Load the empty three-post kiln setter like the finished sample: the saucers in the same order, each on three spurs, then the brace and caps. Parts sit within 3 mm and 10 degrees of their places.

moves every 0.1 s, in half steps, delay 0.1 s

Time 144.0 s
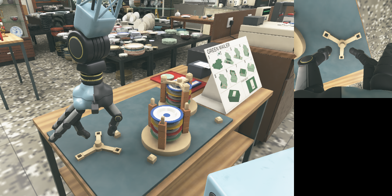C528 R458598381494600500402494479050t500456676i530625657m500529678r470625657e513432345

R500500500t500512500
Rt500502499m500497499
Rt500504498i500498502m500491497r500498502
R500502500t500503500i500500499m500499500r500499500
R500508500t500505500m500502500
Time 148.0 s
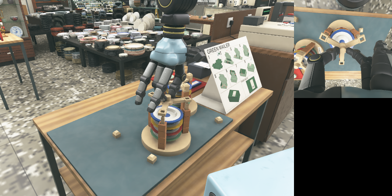C528 R516570391495600497427495432016t500479675i530604673m500518678r470596676e563408341

hold
hold
R500504500500498500500e492502500
R502510500500496498500
R500520500
R500526500t500508497i500503498m500487495
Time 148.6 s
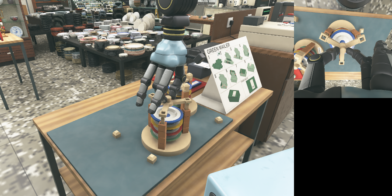C528 R517572391496600497428495431016t500479675i530604673m500518678r470595676e561409342

R502526500t500503499i500501499m500495499
R500522500t500499500i500501500m500501500
R500518500
R500514500t500499500i500502499
R500508500t500499500m500500499
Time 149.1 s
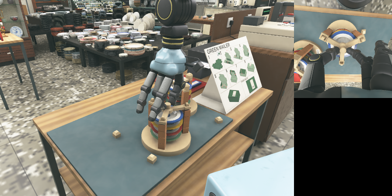C528 R517578392496600497428495431019t500478676i530604673m500520678r470595676e560411346

Rt500497500i500501500m500503500r500502499
Rt500493500i500507495m500507500r500511494
Rt500492500i500509494r500517491
Rt500492500i500515489m500504500r500520488
Rt500496500i500512491m500501500r500516489
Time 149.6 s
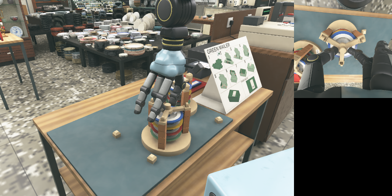C528 R517578392496600497428495431032t500471676i530611668m500526678r470610668e559412346

R500492500t500501500i500507495r500512491
R500478500i500505496r500509492
R488466500i500505496r500506495
R468460503i500506495
R438474506498502500500t500499500i500505495m500501500r500505496
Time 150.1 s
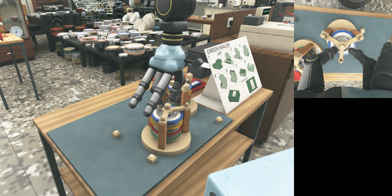C528 R514572392496600497428495431032t500472676i530621660m500526678r470622660e560409343

R406502507498504500500t500499500r500503497
R386532510500504502500t500500501i500503497m500499500
R380550510t500501500i500503497m500499500
R386562510502504502500t500500501i500503497m500500499
R392572510t500499500i500503497m500501500
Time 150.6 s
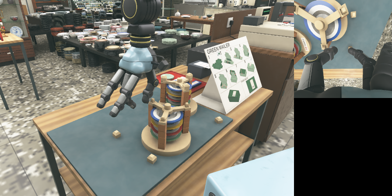C528 R488579394496600497426495433032t500471676i530620661m500526678r470625657e544419351

R408578507t500499500i500503497
R432578506502502500500i500503497
R460566505
R480550503i500503497
R494534502i500506494
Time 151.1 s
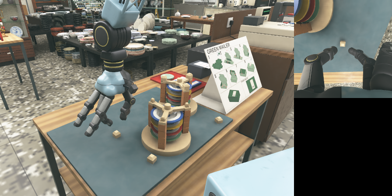C528 R472596396496600497425495434033t500470676i530618663m500527678r470625657e529432358

R498522500500500502500
R498514500
R500506500
R502504500
hold
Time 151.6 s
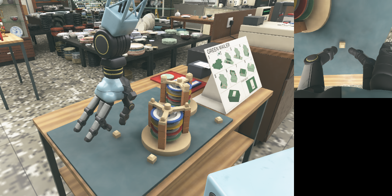C528 R472600396496600497425495434033t500470676i530619662m500527678r470625657e527435360

hold
hold
R500510500
R500522500500502500500
R500534500e482520507
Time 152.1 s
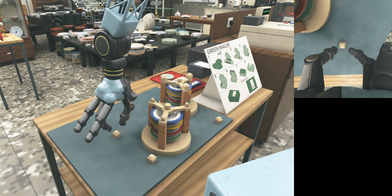C528 R472601396495600497425495434033t500470676i530619662m500527678r470625657e527436360

R500536500t500502500m500498500e480522509
R500532500t500506500m500495500e484520509
R500526502t500509500m500492500
R500516502t500505500m500495500
Rt500506500m500495500
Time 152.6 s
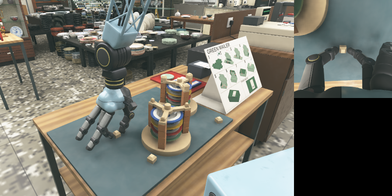C528 R472609396496600497424495435023t500476676i530619662m500522678r470625657e523441363

Rt500501500m500499500
Rt500504499i500505496m500494498r500498502
Rt500506497i500501499m500490496r500493506
Rt500508497i500496503m500488496
Ri500492506r500492506
R500498498i500493505r500492506
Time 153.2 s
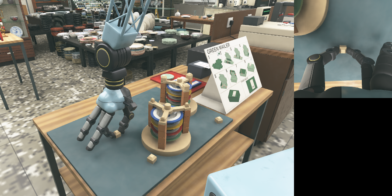C528 R472609396496600498424495435017t500478675i530615665m500519677r470619662e523441363

R500486498i500496503r500492506
R502466500r500492505
R512430504i500501499r500492505
R526400507r500492505
R548386512500498500500r500492505
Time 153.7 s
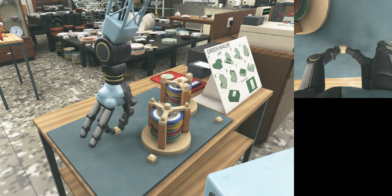C528 R473600397495600498424495435017t500478675i530608670m500519678r470607670e529433359

R569388515500496500500i500497502r500492505
R587398523498496500500i500495503r500493503
R599408524498496500500
R599426524
R587446521i500498501r500497501
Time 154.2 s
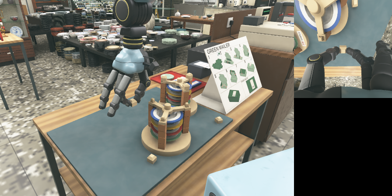C528 R492574401495600498426495433017t500478675i530604673m500519678r470597675e551416350

R565476516498498498500e538482487
R542498512e516496497
R522514505i500498501
R508514502
R502512500
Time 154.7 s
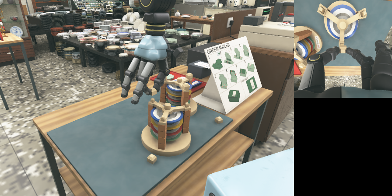C528 R505571404495600497427494432017t500478675i530602674m500519678r470595676e557414349

R498508500
hold
R500500500
hold
hold
R500506500
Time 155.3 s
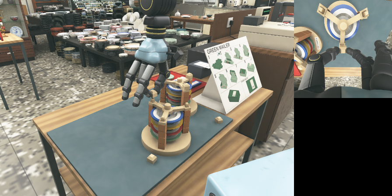C528 R505572404496600497427495432017t500478675i530601674m500519678r470595676e556415350

R500512500t500505498i500499500m500492497
R502520500t500502499m500497499
R502522500t500499500i500501500m500501500
R500520500i500501500
R500516500t500499500m500501500
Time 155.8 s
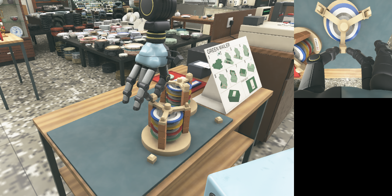C528 R505576404496600497427495432020t500478675i530601674m500520678r470595676e555417352

R500510500t500499500m500501500
Rt500497500m500503500
Rt500494500i500508495m500505500r500510495
Rt500495500i500513492r500517491
Ri500513491r500517491
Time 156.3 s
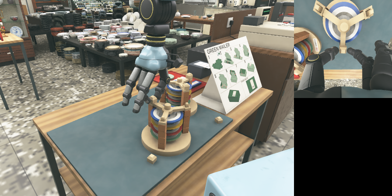C528 R505578404496600497427495432027t500474676i530604672m500524678r470599674e555418353

R500492500i500512491r500516490
R500478500m500501500r500514490
R514460501500504500500i500508494r500512491
R540450507500508500500
R575454513500514500500t500499500i500507494
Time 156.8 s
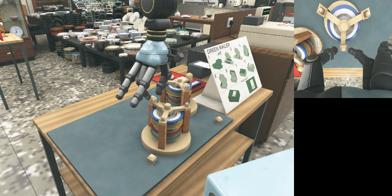C528 R506573404496600497426495433032t500472676i530615665m500526678r470623659e556416351

R605470522500520500500i500505496r500501499
R625490525500524500500i500505496r500502498
R631504525500526500500
R631510525500526500500i500505495
R629516523500526500500i500503497
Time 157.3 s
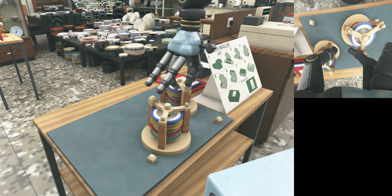C528 R537569410495600498414495450033t500471676i530623659m500527678r470623659e572410345

R629526525500526498500
R623540523500524498500
R611560522500520498500
R595582519500518500500e532544559
R571596513500514500500
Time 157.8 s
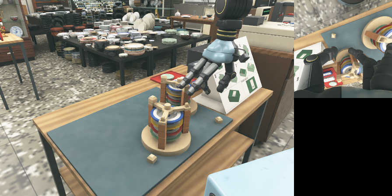C528 R567581416494600499406494468033t500471676i530624657m500527678r470623659e584416354

R544594508
R522576503502504498500
R508554502
R500534500
R500522500500500500500
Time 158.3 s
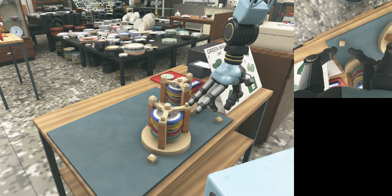C528 R573598417495600499404495472033t500471676i530624657m500527678r470623659e587426366

R500512500
R500508500
hold
hold
hold
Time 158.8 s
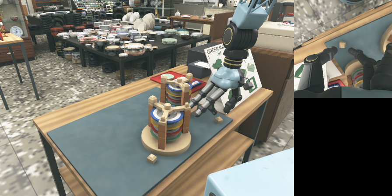C528 R573600417495600499404495472033t500471676i530624657m500527678r470623659e587428367

R500510500
R500522500
R500534500
R498536500t500501500m500498500r500502498
R498534498t500505500m500495500
R500528498t500508500
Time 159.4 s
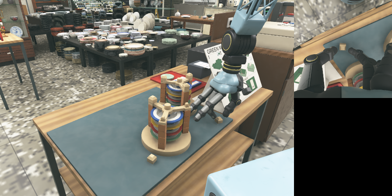C528 R573607417495600499404495472032t500471676i530624657m500526678r470622659e586433372

R500516500t500510500m500495500
Rt500504500m500495500
Rt500504500m500495500
Rt500501500m500497499
Rt500504499i500497503m500494498r500501499
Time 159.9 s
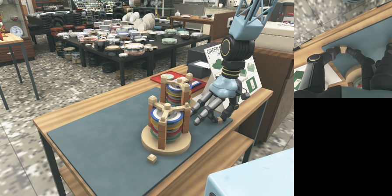C528 R573609417495600499404495472019t500478676i530624657m500520678r470622660e586434373

Rt500507498i500493506m500490496r500496503
Rm500489496r500492506
R500500498t500508497i500492506m500489496r500492506
R500486498i500492506r500495504
R498466498i500492506m500489496r500498501
R496430498500502500500i500492505
